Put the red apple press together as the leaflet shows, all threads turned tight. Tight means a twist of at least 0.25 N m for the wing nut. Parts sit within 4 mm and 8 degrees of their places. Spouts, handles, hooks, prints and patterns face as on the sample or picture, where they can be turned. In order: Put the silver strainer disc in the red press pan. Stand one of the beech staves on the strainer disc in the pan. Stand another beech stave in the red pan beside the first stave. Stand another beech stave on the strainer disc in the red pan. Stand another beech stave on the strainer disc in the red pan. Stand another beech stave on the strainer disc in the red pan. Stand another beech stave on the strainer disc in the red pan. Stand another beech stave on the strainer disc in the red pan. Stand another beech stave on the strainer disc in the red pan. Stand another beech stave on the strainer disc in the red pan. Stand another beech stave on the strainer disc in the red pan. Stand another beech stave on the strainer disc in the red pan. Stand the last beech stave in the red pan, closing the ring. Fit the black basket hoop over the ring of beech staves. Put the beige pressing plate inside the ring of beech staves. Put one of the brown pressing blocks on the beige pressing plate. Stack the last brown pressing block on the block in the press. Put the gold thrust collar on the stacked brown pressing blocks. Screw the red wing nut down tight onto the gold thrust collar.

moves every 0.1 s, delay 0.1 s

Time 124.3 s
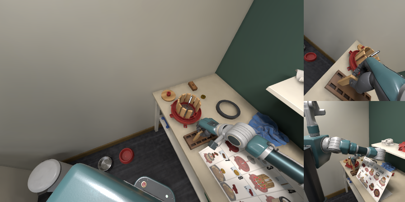C553 R567653312499600500452499588000t515537624i516557625m506544572r490540564l479539558e619581224

R513492552501484501500m500500497
R513496552501484500500m500500497r500500497l500500498
R513498551501484500500t502512496i502488496m500500497r500500497l500500498
R512499548501485500500
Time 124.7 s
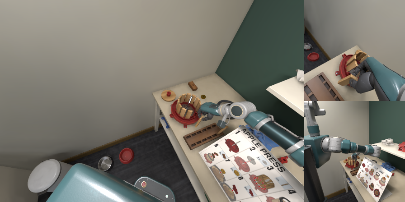C553 R573650333498600501434498575000t515537623i516557625m507544569r490540561l479540555e615582241

R510499538501488501500m500500497r500501498l500501498
R507499526501492500500
R504499513501496500500
Rm500500497r499501499l500501499
